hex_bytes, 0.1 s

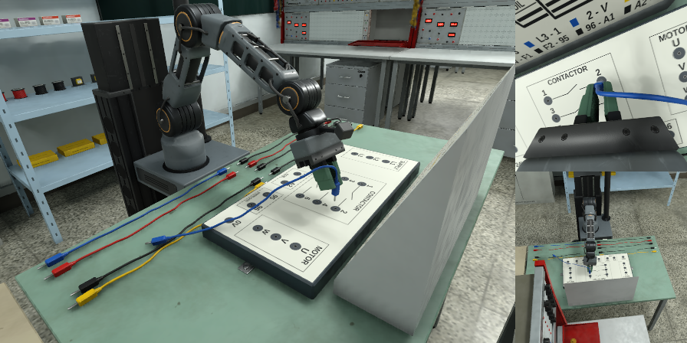R 134 338 587, 31 87 -38, -78 0 -62, 12. Base. Camera 431, -2 46 89, 100 5 0

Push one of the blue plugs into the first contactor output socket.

7FF8008008058117FAFF0800800800
